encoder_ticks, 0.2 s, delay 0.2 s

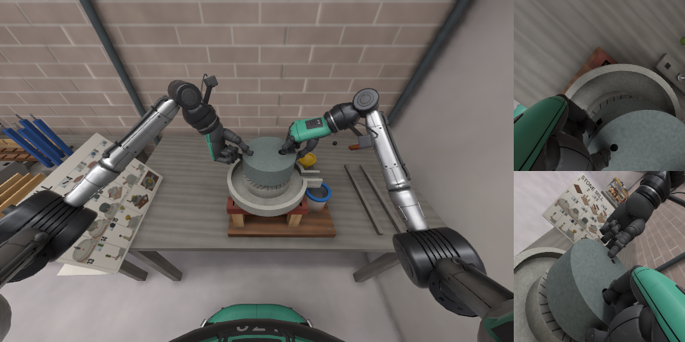R joints 41 22 -14 93 76 -95 -59, 510 -106 290, 13 22 -97, -1 98 22, 10, tips 14 31 124, 15 66 125, 6 45 63, -10 43 56, -22 42 51. L joints 57 31 -44 100 71 -94 127, 499 26 308, -8 -86 -50, -27 -47 84, 0, tips 15 -41 122, 15 -65 125, 6 -45 63, -10 -43 56, -22 -42 51. Torso joints 300. Base. Head 0 42. Camera 118 0 636, 69 0 -72, 0 -100 0
2515,2297,1884,3111,2911,971,1376,10,14,31,124,15,66,125,6,45,63,-10,43,56,-22,42,51,2694,2404,1552,3186,2859,978,3496,0,15,-41,122,15,-65,125,6,-45,63,-10,-43,56,-22,-42,51,300,0,0,2048,2047,2527

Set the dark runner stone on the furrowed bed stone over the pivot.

2503,2299,1886,3117,2913,978,1371,0,20,70,104,22,27,104,6,45,63,-10,42,57,-21,41,52,2682,2411,1546,3197,2847,987,3496,0,18,-64,111,24,-23,101,6,-45,63,-10,-43,56,-21,-42,51,300,0,0,2048,2049,2527
